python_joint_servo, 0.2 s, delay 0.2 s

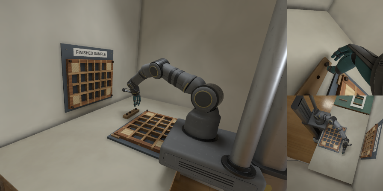R joints 15 65 -22 60 -21 44 83, 543 -337 862, 0 0 -100, -2 -100 0, 28, tips 13 19 104, 20 59 105, 5 60 105. Torso joints 581. Base. Camera 71 606 1236, 39 -88 -27, -90 -43 9
arm.servo_j([0.254, 1.130, -0.377, 1.053, -0.370, 0.776, 1.451])
arm.gripper.move(0.028)
arm.move_thumb(0.013, 0.019, 0.104)
arm.move_index(0.020, 0.059, 0.105)
arm.move_middle(0.005, 0.060, 0.105)
torso.move(0.581)
base.move(0.000, 0.000, 0.000)

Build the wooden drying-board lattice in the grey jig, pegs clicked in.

arm.servo_j([0.257, 1.205, -0.382, 1.017, -0.367, 0.747, 1.479])
arm.gripper.move(0.016)
arm.move_thumb(0.013, 0.026, 0.105)
arm.move_index(0.020, 0.053, 0.105)
arm.move_middle(0.005, 0.054, 0.105)
